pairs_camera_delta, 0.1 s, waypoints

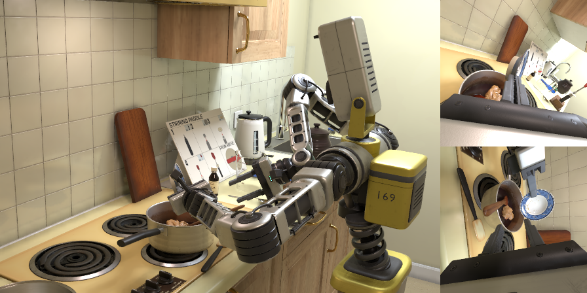R 49 128 1488, -90 40 20, -43 -90 -12, 44. L -110 123 1466, -33 -13 93, 87 -41 25, 3. Base. Camera 673, 4 -97 -25

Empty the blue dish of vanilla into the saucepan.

R: position x=+1 y=+0 z=+0 rotation rx=+0.1 ry=+0.3 rz=-0.2 | L: position x=+6 y=+0 z=+0 rotation rx=-0.1 ry=-1.3 rz=+5.6 grip=-3 | base forward=+0 left=+0 turn_left=+0.0
